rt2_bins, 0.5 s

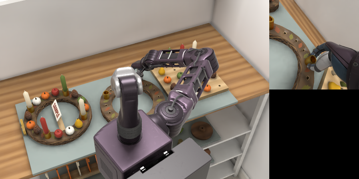R 523 -381 934, 0 0 -100, 100 3 0, 28, tips 13 19 104, 20 60 105, 6 59 105, -8 35 47, -18 35 42. Base. Camera -422 320 2074, 56 -41 -72, -60 -80 -1

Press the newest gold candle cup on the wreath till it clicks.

0 127 129 141 128 128 128 167 128 128 128 128 127 128 128 128 128 128 128 128 128 128 128 128 128 128
